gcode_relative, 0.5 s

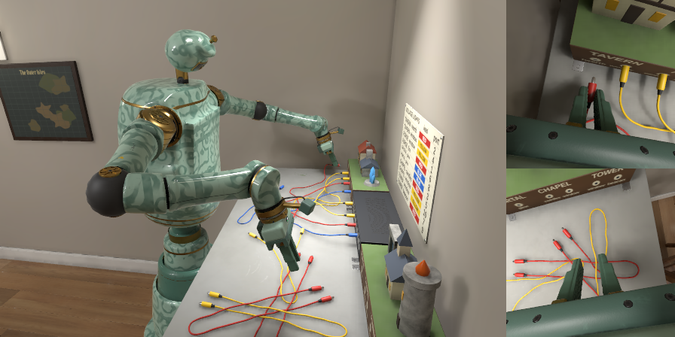R 460 -414 163, 35 -1 -94, -1 -100 0, 24. L 578 502 65, 42 -1 -91, -2 -100 0, 11. Base. Camera 518 -1057 641, -20 91 -36, 98 20 -5

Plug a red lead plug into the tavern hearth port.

T2 G91 G1 X13.7 Y-0.6 Z-17.1 A0.0 B0.0 C0.0 S0.0
